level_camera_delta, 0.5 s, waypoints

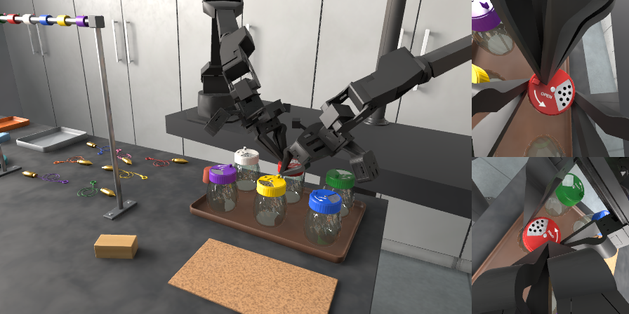R 97 264 630, 46 82 -35, 24 -49 -84, 0. L 119 286 630, -44 81 38, 65 -1 76, 51. Camera 363, 1 39 92, 100 -2 0

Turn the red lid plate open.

R500500500499496502500 L500500500500500500512
